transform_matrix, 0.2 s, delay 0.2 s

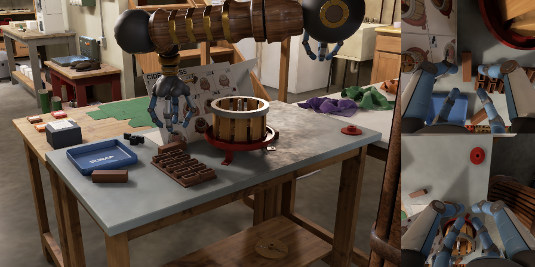R 496 -322 330, 1 0 -100, -64 77 0, 31, tips 0 -25 179, 25 0 178, 0 25 179, -25 0 179. L 739 199 116, -2 0 -100, -71 -70 1, 69, tips 0 44 179, 44 0 179, 0 -44 179, -44 0 179. Camera -432 1005 605, 73 -58 -35, -63 -78 -1
right matrix: -0.771 -0.636 0.006 0.496 -0.636 0.771 0.000 -0.322 -0.005 -0.004 -1.000 0.330; gripper: 0.031; thumb: 0.000 -0.025 0.179; index: 0.025 0.000 0.178; middle: 0.000 0.025 0.179; ring: -0.025 0.000 0.179
left matrix: 0.701 -0.713 -0.021 0.739 -0.713 -0.701 0.001 0.199 -0.015 0.014 -1.000 0.116; gripper: 0.069; thumb: 0.000 0.044 0.179; index: 0.044 0.000 0.179; middle: 0.000 -0.044 0.179; ring: -0.044 0.000 0.179

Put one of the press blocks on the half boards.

right gripper: 0.030; thumb: 0.000 -0.026 0.180
left matrix: 0.699 -0.715 -0.003 0.743 -0.715 -0.699 0.001 0.202 -0.003 0.001 -1.000 0.068; index: 0.045 0.000 0.179; ring: -0.045 0.000 0.179
